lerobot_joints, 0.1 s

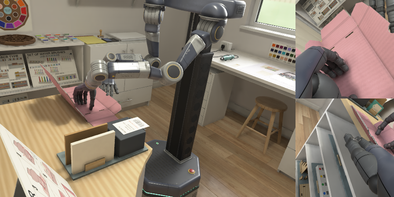R joints -36 -5 44 98 50 -73 -69, 407 -121 777, 13 20 -97, 53 81 24, 30, tips 56 104 74, 27 143 97, 5 153 101, -18 145 98, -39 121 88. L joints 3 58 -41 38 69 -74 -73, 597 -2 837, 4 0 -100, -3 100 -1, 47, tips 15 -16 124, 21 -77 125, 4 -78 125, -12 -79 122, -28 -80 109. Torso joints 585. Base. Camera 1049 943 1389, -59 -68 -43, -78 61 10
{"right_j1.pos": -35.9, "right_j2.pos": -5.4, "right_j3.pos": 43.7, "right_j4.pos": 98.4, "right_j5.pos": 50.2, "right_j6.pos": -73.3, "right_j7.pos": -69.3, "right_grip.pos": 31, "right_thumb_x.pos": 55.6, "right_thumb_y.pos": 103.6, "right_thumb_z.pos": 74.5, "right_index_x.pos": 26.8, "right_index_y.pos": 143.3, "right_index_z.pos": 97.2, "right_middle_x.pos": 4.5, "right_middle_y.pos": 153.5, "right_middle_z.pos": 101.5, "right_ring_x.pos": -17.7, "right_ring_y.pos": 145.0, "right_ring_z.pos": 97.5, "right_little_x.pos": -39.3, "right_little_y.pos": 120.7, "right_little_z.pos": 88.1, "left_j1.pos": 2.6, "left_j2.pos": 57.9, "left_j3.pos": -41.1, "left_j4.pos": 38.5, "left_j5.pos": 68.5, "left_j6.pos": -73.7, "left_j7.pos": -73.2, "left_grip.pos": 49, "left_thumb_x.pos": 15.3, "left_thumb_y.pos": -15.6, "left_thumb_z.pos": 124.0, "left_index_x.pos": 21.2, "left_index_y.pos": -77.4, "left_index_z.pos": 125.0, "left_middle_x.pos": 3.8, "left_middle_y.pos": -78.0, "left_middle_z.pos": 125.3, "left_ring_x.pos": -12.4, "left_ring_y.pos": -78.6, "left_ring_z.pos": 121.7, "left_little_x.pos": -27.8, "left_little_y.pos": -80.3, "left_little_z.pos": 109.4, "t1.pos": 585.5, "forward.pos": 0.0, "left.pos": 0.0, "turn_left.pos": 0.0}

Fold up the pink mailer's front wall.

{"right_j1.pos": -36.6, "right_j2.pos": -3.8, "right_j3.pos": 42.5, "right_j4.pos": 105.3, "right_j5.pos": 42.7, "right_j6.pos": -76.7, "right_j7.pos": -58.8, "right_grip.pos": 31, "right_thumb_x.pos": 55.2, "right_thumb_y.pos": 103.4, "right_thumb_z.pos": 75.2, "right_index_x.pos": 26.9, "right_index_y.pos": 143.6, "right_index_z.pos": 96.9, "right_middle_x.pos": 4.5, "right_middle_y.pos": 153.5, "right_middle_z.pos": 101.5, "right_ring_x.pos": -17.7, "right_ring_y.pos": 145.1, "right_ring_z.pos": 97.3, "right_little_x.pos": -40.1, "right_little_y.pos": 123.0, "right_little_z.pos": 84.3, "left_j1.pos": 2.3, "left_j2.pos": 57.5, "left_j3.pos": -41.2, "left_j4.pos": 37.5, "left_j5.pos": 68.3, "left_j6.pos": -73.0, "left_j7.pos": -73.9, "left_grip.pos": 49, "left_thumb_x.pos": 14.4, "left_thumb_y.pos": -15.6, "left_thumb_z.pos": 124.2, "left_index_x.pos": 20.9, "left_index_y.pos": -77.9, "left_index_z.pos": 125.0, "left_middle_x.pos": 3.8, "left_middle_y.pos": -78.2, "left_middle_z.pos": 125.2, "left_ring_x.pos": -12.4, "left_ring_y.pos": -78.4, "left_ring_z.pos": 121.7, "left_little_x.pos": -27.8, "left_little_y.pos": -80.2, "left_little_z.pos": 109.4, "t1.pos": 585.0, "forward.pos": 0.2, "left.pos": 0.0, "turn_left.pos": 0.0}
